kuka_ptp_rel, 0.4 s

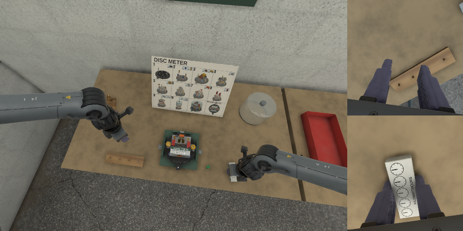R joints 69 53 -120 110 -49 -26 -45, 311 -279 15, 0 0 -100, 10 -99 0, 32. L joints 95 49 -123 114 -61 -9 -73, 395 265 146, 0 0 -100, -71 -71 0, 40. Torso joints 546. Base. Head 7 66. Camera 219 7 836, 40 5 -91, 12 -99 0

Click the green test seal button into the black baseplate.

R: PTP_REL {A1 1.17, A2 0.75, A3 0.95, A4 1.97, A5 -2.36, A6 0.05, A7 3.24}
R: GRIP(21.1)
L: PTP_REL {A1 -1.00, A2 -0.32, A3 0.40, A4 1.50, A5 1.12, A6 -1.81, A7 1.43}
L: GRIP(32.3)
